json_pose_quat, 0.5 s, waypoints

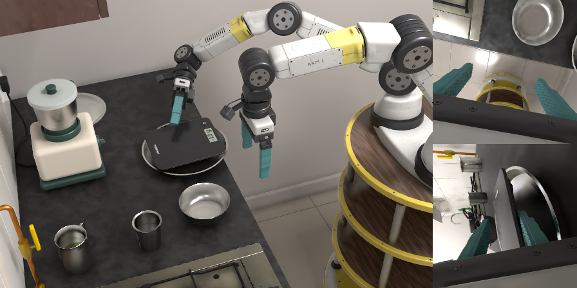R 788 -283 67, 43 82 -38, 2 -42 -91, 50. L 664 112 218, 0 0 -100, 0 -100 0, 110. Camera 1057 1129 1160, -21 -74 -63, -95 30 -3
{"right": {"position": [0.788, -0.283, 0.067], "rotation": [0.525, -0.822, 0.110, -0.191], "gripper": 0.050}, "left": {"position": [0.664, 0.112, 0.218], "rotation": [0.001, -1.000, 0.000, 0.001], "gripper": 0.110}}

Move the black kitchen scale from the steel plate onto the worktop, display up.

{"right": {"position": [0.787, -0.286, 0.082], "rotation": [0.560, -0.798, 0.118, -0.186], "gripper": 0.032}, "left": {"position": [0.664, 0.113, 0.218], "rotation": [0.000, -1.000, 0.000, 0.001]}}
